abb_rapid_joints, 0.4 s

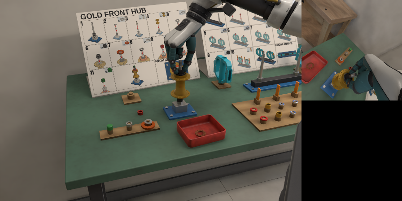R joints 19 51 89 80 -86 -52, 457 -431 143, -1 0 -100, 58 81 0, 4, tips 15 34 124, 16 62 125, 7 44 65, -10 41 58, -21 40 53. Torso joints 457. Base. Camera 164 245 458, 44 -75 -50, -87 -49 -4
MoveAbsJ [19.0,50.6,88.6,79.7,-85.9,-51.6], vmax, fine, tool0;
g_MoveTo 3.8;
Set_thumb [15.1,34.2,123.6];
Set_index [15.5,62.1,125.3];
Set_middle [6.5,43.8,65.4];
Set_ring [-9.5,40.6,58.0];
Set_little [-21.2,40.4,52.6];
Set_torso [456.6];
Set_base [0.0,0.0,0.0];

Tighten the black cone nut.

MoveAbsJ [1.4,56.2,106.8,57.6,-63.4,-0.2], vmax, fine, tool0;
g_MoveTo 0.0;
Set_thumb [16.2,46.7,119.6];
Set_index [17.7,46.3,119.3];
Set_middle [6.5,44.9,62.4];
Set_ring [-10.5,41.6,56.0];
Set_little [-21.2,41.4,51.6];
